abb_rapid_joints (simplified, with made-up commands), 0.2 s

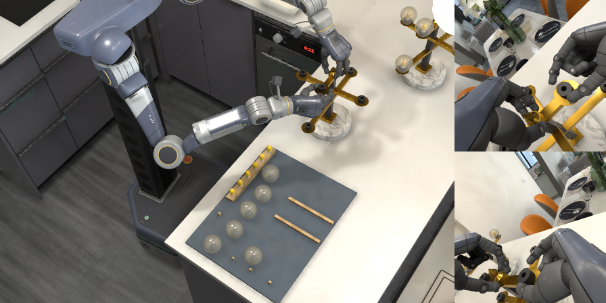R joints 18 49 -58 78 55 -27 68, 623 99 255, 8 97 -25, 100 -8 0, 19, tips 15 22 125, 15 69 126, 6 43 74, -10 41 66, -22 40 59. L joints 37 80 -64 79 63 -78 17, 620 175 262, 0 -1 -100, -95 31 0, 17, tips 26 -32 124, 24 -66 126, 4 -63 125, -10 -41 57, -22 -40 52. Torso joints 704. Base. Camera 1045 -1074 1614, -34 49 -80, 87 48 -8
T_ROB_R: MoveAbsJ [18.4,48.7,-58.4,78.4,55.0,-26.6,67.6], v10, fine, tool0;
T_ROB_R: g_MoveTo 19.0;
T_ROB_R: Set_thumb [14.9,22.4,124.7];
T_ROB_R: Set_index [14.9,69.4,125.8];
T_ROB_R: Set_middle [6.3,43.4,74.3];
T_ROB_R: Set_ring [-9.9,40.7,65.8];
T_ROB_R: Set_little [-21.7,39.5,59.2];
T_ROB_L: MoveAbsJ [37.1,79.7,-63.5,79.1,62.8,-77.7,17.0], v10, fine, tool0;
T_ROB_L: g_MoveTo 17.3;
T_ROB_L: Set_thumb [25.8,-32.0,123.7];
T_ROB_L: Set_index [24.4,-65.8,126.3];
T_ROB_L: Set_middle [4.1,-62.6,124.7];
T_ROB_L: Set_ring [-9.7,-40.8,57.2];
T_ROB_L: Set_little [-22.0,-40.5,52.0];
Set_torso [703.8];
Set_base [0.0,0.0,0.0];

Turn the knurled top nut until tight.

T_ROB_R: MoveAbsJ [18.4,48.7,-58.4,78.3,55.1,-26.5,67.5], v10, fine, tool0;
T_ROB_R: g_MoveTo 2.7;
T_ROB_R: Set_thumb [14.9,28.4,123.7];
T_ROB_R: Set_index [14.7,69.0,125.7];
T_ROB_R: Set_middle [6.2,43.6,74.6];
T_ROB_R: Set_ring [-10.0,40.8,65.7];
T_ROB_R: Set_little [-21.5,39.5,59.2];
T_ROB_L: MoveAbsJ [36.9,79.9,-63.4,79.0,63.1,-77.9,16.9], v20, fine, tool0;
T_ROB_L: g_MoveTo 23.2;
T_ROB_L: Set_thumb [24.8,-28.0,123.7];
T_ROB_L: Set_index [24.4,-68.8,126.3];
T_ROB_L: Set_middle [4.1,-65.6,124.7];
T_ROB_L: Set_ring [-10.0,-41.2,56.6];
T_ROB_L: Set_little [-21.7,-40.3,52.3];
Set_base [0.1,0.0,0.0];
